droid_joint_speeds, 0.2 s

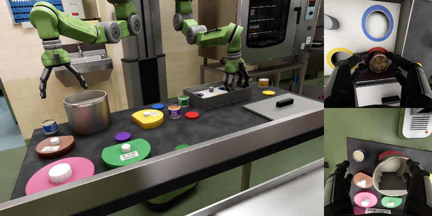R joints 60 -16 87 40 123 144 -27, 292 -565 157, 0 0 -100, 0 100 0, 126, tips 18 -74 147, 18 74 147, -18 74 147, -18 -74 147. L joints -12 -7 61 45 34 -124 -44, 522 141 44, 3 16 -99, 14 98 16, 39, tips 19 27 146, 18 -28 146, -18 -28 146, -18 29 146. Torso joints 779. Base. Camera 1144 -657 376, -79 48 -39, 54 84 -7

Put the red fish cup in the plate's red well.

[0.14, 0.54, -0.25, -0.38, 0.03, 0.07, -0.03, 0.00, 0.000, 0.025, 0.000, 0.000, -0.025, 0.000, 0.000, -0.025, 0.000, 0.000, 0.025, 0.000, -0.01, -0.03, 0.18, -0.02, 0.11, -0.20, 0.10, 0.69, 0.000, 0.000, 0.000, 0.000, 0.000, 0.000, 0.000, 0.000, 0.000, 0.000, 0.000, 0.000, 0.001, 0.000, 0.000, 0.00]
